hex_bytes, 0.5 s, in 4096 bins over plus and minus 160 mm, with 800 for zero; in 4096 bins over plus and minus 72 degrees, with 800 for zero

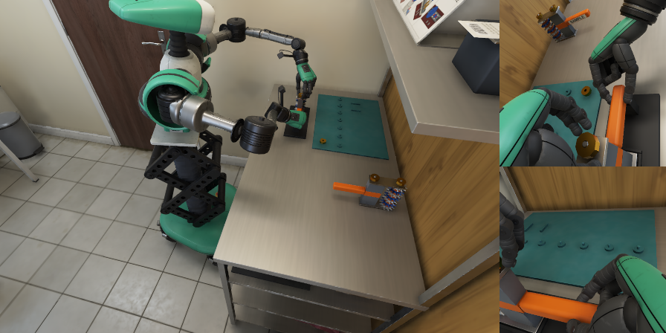R 225 726 1032, 15 69 71, 98 1 -22, 9, tips 15 30 124, 15 63 125, 7 45 63, -10 42 56, -22 42 51. L 245 650 1129, -1 100 0, -40 0 92, 36, tips 15 -21 125, 24 -72 125, 6 -73 126, -10 -41 66, -22 -40 58. Base. Camera 815, -1 71 70, 100 1 0

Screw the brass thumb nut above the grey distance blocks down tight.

800800800800800800FFF8008008008008008008008008008008008008008008007F87F78138057FE2CC9FE80080080080080080080080080080080080080680E812800800800
